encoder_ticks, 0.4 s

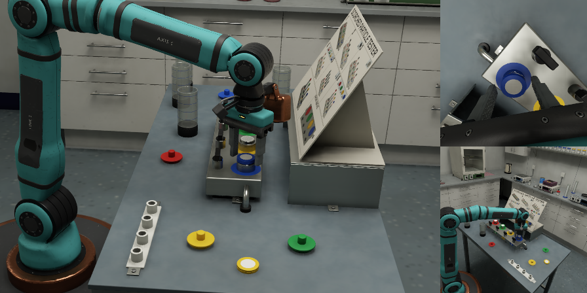R joints -14 0 101 0 79 -72, 641 145 96, 0 0 -100, -100 6 0, 62. Base. Camera 1331 -956 753, -51 74 -44, 81 58 2
1888,2053,3195,2046,2946,1224,62,0,0,2048

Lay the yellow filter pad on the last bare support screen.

1930,2068,3152,2046,2974,1182,62,0,0,2048
